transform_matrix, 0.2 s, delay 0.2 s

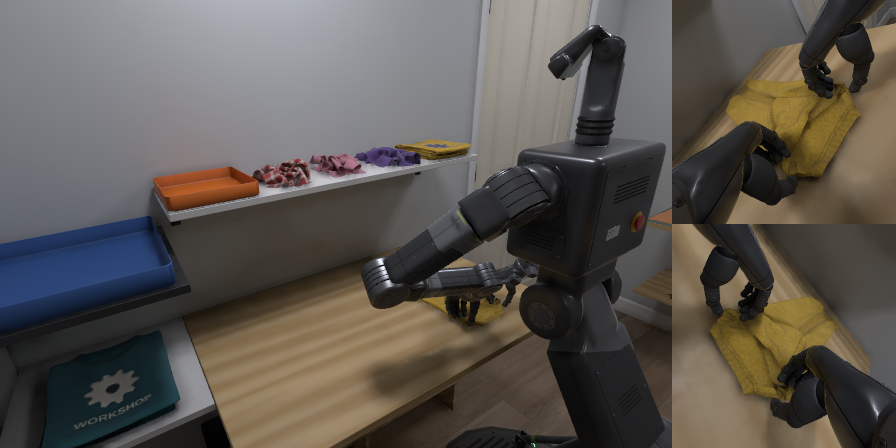R 229 -111 798, 1 0 -100, 89 46 1, 25, tips 15 26 124, 21 67 125, 4 67 125, -12 67 122, -28 69 109. L 227 47 800, 0 0 -100, -92 39 0, 28, tips 15 -25 124, 21 -68 125, 4 -69 125, -13 -67 122, -28 -68 109. Base. Camera -411 877 1493, 80 -48 -35, -53 -85 -5
right matrix: -0.458 0.889 0.005 0.229 0.889 0.458 0.004 -0.111 0.001 0.006 -1.000 0.798; gripper: 0.025; thumb: 0.015 0.026 0.124; index: 0.021 0.067 0.125; middle: 0.004 0.067 0.125; ring: -0.012 0.067 0.122; little: -0.028 0.069 0.109
left matrix: -0.386 -0.922 0.003 0.227 -0.922 0.386 -0.004 0.047 0.002 -0.004 -1.000 0.800; gripper: 0.028; thumb: 0.015 -0.025 0.124; index: 0.021 -0.068 0.125; middle: 0.004 -0.069 0.125; ring: -0.013 -0.067 0.122; little: -0.028 -0.068 0.109
base: 0.000 0.000 0.000

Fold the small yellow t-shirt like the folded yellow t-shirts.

right matrix: -0.458 0.889 -0.001 0.234 0.889 0.458 0.002 -0.109 0.002 0.000 -1.000 0.796; gripper: 0.013; thumb: 0.015 0.033 0.124; index: 0.021 0.060 0.125; middle: 0.004 0.060 0.125; ring: -0.012 0.060 0.122; little: -0.028 0.062 0.109
left matrix: -0.386 -0.922 -0.001 0.232 -0.922 0.386 -0.002 0.046 0.002 0.000 -1.000 0.797; gripper: 0.003; thumb: 0.016 -0.043 0.120; index: 0.021 -0.059 0.123; middle: 0.004 -0.063 0.124; ring: -0.013 -0.062 0.122; little: -0.027 -0.064 0.109
